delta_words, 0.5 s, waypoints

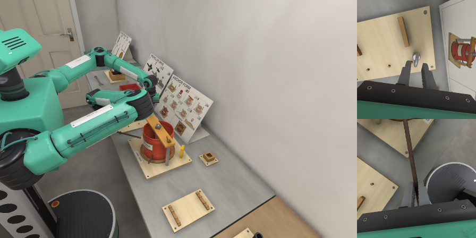R -313 687 812, 33 94 -9, -26 -1 -97, 9. L -130 684 1033, 0 100 0, 99 0 15, 23. Base. Camera 768, 5 58 81, 100 -8 0

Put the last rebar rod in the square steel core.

R right 105 down 4 near 28 tipaway 0 close 9 L right 0 B500500500
